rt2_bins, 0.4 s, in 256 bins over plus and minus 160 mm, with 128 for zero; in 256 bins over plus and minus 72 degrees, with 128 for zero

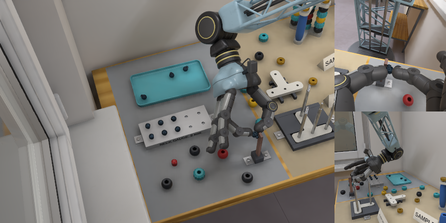R 499 207 878, -89 -9 -46, -18 97 16, 7, tips 0 -17 159, 30 95 176, 0 13 160, -30 105 172. Base. Camera -47 462 1715, 62 -6 -78, -19 -98 -8

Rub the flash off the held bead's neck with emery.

0 127 127 102 127 127 128 255 128 128 128 128 128 128 128 128 128 128 128 128 128 128 128
